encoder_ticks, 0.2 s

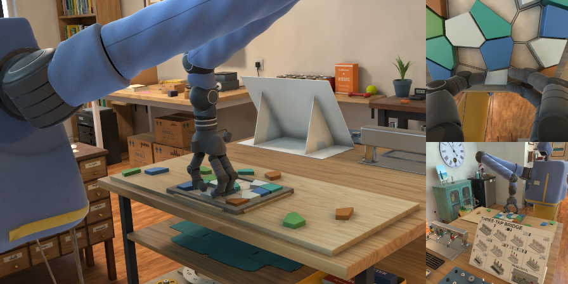R joints 118 37 -123 140 -64 3 -87, 504 -171 876, 0 -2 -100, 8 -100 2, 41, tips 0 -33 159, 15 30 160, -15 31 160. Torso joints 616. Camera -273 -1322 1341, 55 80 -23, 81 -58 -6
3393,2464,645,3636,1315,2084,1055,41,0,-33,159,15,30,160,-15,31,160,616

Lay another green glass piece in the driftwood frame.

3401,2465,650,3638,1312,2094,1058,42,0,-34,159,15,32,160,-15,31,160,616
